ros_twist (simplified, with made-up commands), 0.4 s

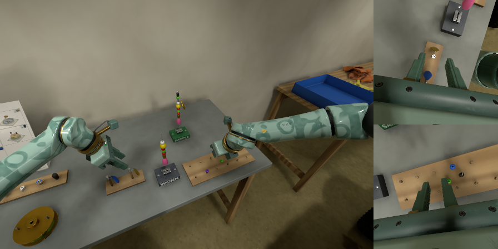R 510 -242 936, 45 7 -89, 14 -99 -1, 24. L 520 126 976, 11 -43 -90, -97 -25 0, 41. Base. Camera 123 -19 1463, 73 -17 -66, -22 -97 0

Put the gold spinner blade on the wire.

right_twist: {linear: {x: 0.017, y: -0.060, z: -0.039}, angular: {x: 0.00, y: 0.00, z: -0.06}}
right_gripper: {position: 0.024}
left_twist: {linear: {x: 0.000, y: 0.000, z: 0.000}, angular: {x: 0.00, y: 0.00, z: 0.00}}
left_gripper: {position: 0.041}
cmd_vel: {linear: {x: 0.000, y: 0.000}, angular: {z: 0.000}}
